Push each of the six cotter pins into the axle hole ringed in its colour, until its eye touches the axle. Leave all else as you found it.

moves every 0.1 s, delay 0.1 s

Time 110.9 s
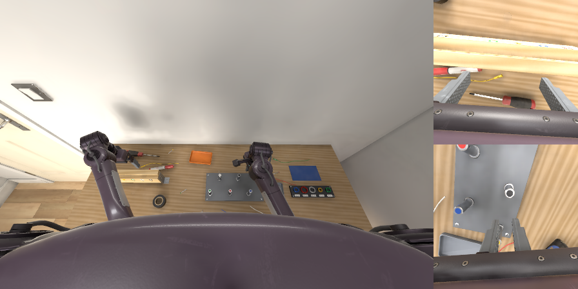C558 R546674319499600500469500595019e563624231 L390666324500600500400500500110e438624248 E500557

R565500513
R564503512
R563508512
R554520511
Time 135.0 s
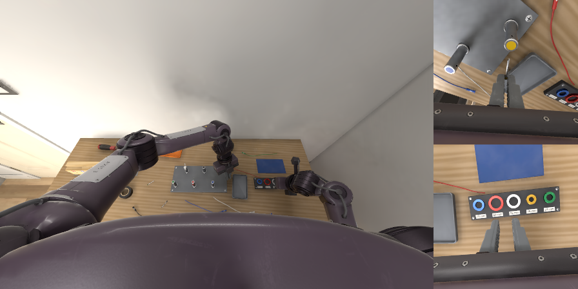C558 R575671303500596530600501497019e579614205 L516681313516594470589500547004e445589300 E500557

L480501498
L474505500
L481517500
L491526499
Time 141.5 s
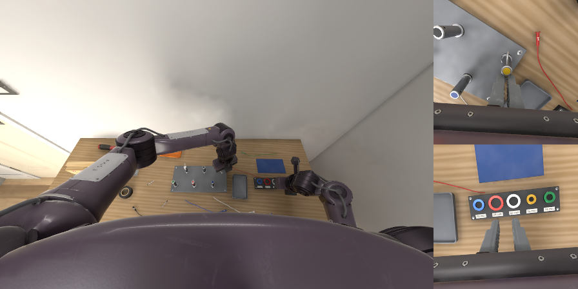C558 R575671303500596530600501497019e579614205 L511682324500600499590500543004e445588302 E500557

L498500500
L499500499501500500515
hold
hold
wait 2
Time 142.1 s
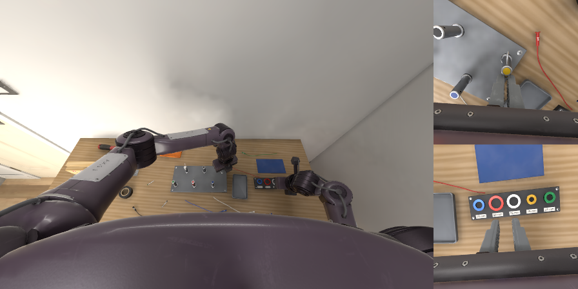C558 R575671303500596530600501497019e579614205 L511682324500600499590500543005e445588301 E500557

hold
R499499498500499500500
R498500495499494500500 L500498496
R497500491498487500500 L500496495
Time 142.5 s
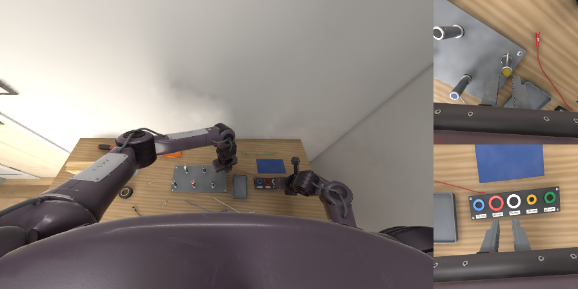C558 R575671303499596529600501497019e579614205 L511682323500600499590500543019e445588301 E500557

R496501484496474499500 L493486496
R495502478494463498500e548482512 L482476498e481484508
R494502474493457497500e572464518 L463475501e465471511
R494503472493454496500e576452526 L444480502e450471506
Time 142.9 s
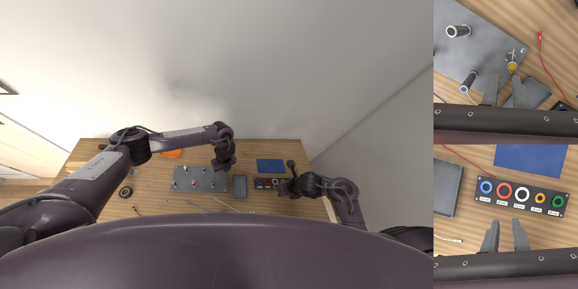C558 R573671297491597522594501534019e590610207 L508676322500600500590500543019e440585303 E500557

R494503471494453494500e568447534 L433489502e443480495
R494502470495453493500e551452537 L431497502
R496505470496454493500e528470527 L432499502
R498509472497455494500e510488513 L434499501
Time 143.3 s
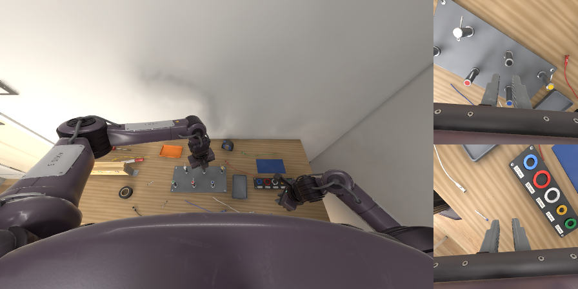C558 R571673285491599506548500588019e619589220 L481671324500600500590500543019e415575301 E500557

R499513479499466495500 L446499500
R500517487500479496500 L460500501
R499519490500484497500 L466500501
R498519493500485498500e506495516 L466500502
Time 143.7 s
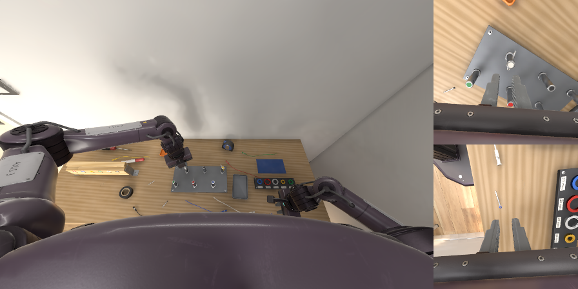C558 R571679276498600500498500600019e622586223 L457671325500600500590500543019e399571292 E500557

R499517495500490499500e512486528 L455500502
R501514498e510488525 L444500503
R500507498e505494513 L453499501
L471499499
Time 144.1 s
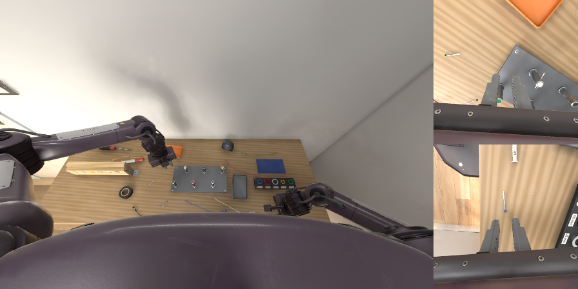C558 R570687274500600500483500599019e624583231 L437671326500600499590500543019e388567283 E500557

L487499499
hold
hold
hold
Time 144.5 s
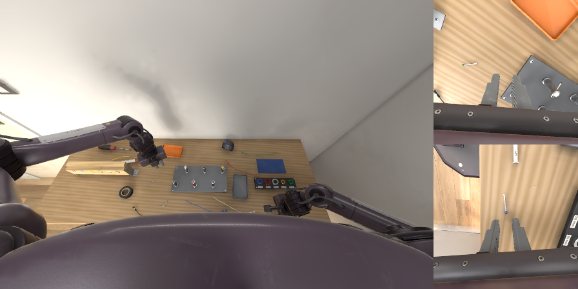C558 R571687274500600500483500599019e625582233 L430671326500600500590500543019e385565279 E500557

R500503500e500500505
R500508499e501499510
R500515499e501499517
R500519499e500500522
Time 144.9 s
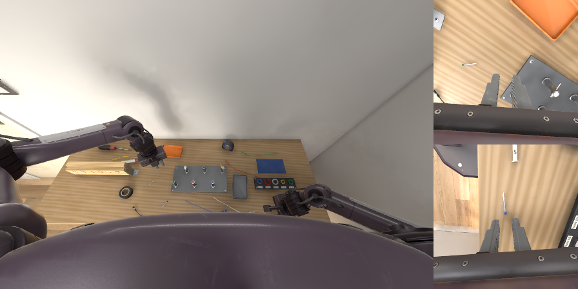C558 R571689274500600500483500599019e626582235 L430671326500600499590500543019e385566279 E500557

R501516500e499500518
R501510500e499501510
R500505499e499501506
R499503498e499501504
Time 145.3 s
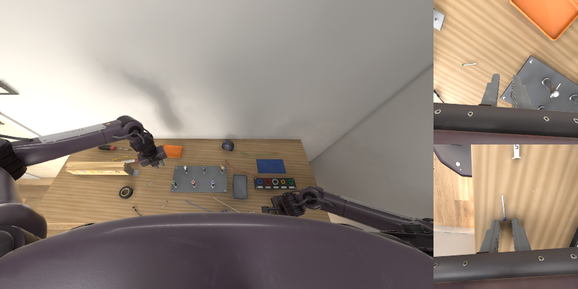C558 R571696274500600500483500599019e625581241 L430671326500600499590500543019e385565279 E500557

R500502498501499500481
hold
hold
hold
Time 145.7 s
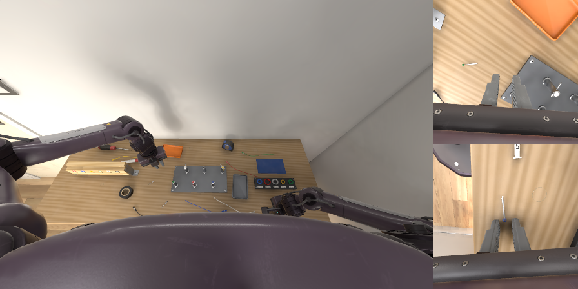C558 R571697274500600501483499598019e626581243 L430671326500600499590500543019e385566279 E500557

hold
hold
R500500500
hold
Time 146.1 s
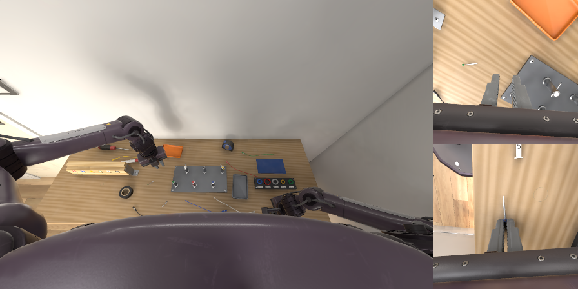C558 R571697274500600500482500598004e626581243 L430671326500600499590500543019e385566280 E500557

hold
hold
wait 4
R500492499
R499483499
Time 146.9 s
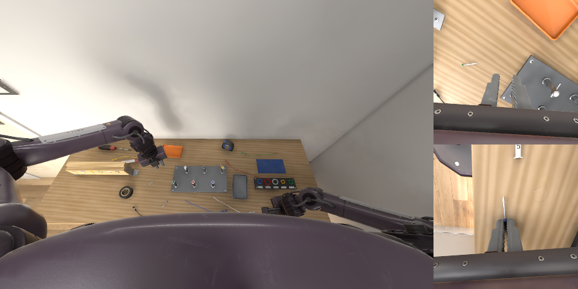C558 R571697274500600500482500598004e625581242 L430671326500600499590500543019e385566279 E500557

R496467500500503500500
R491455501500508500500
R478460504500519500500
R465470508499530500500
